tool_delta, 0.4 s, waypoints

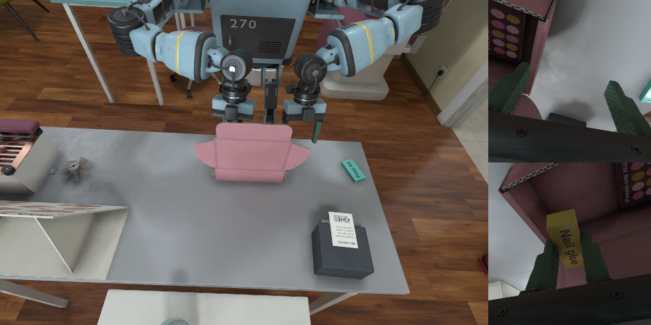R -15 559 504, -6 94 -34, 98 0 -18, 25. L 193 573 521, 3 94 -34, 99 1 11, 84. Base. Camera 693, 3 80 60, 100 -4 0

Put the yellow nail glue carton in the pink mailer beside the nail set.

R515547553493500482497 L500599504495500488500 B500500500
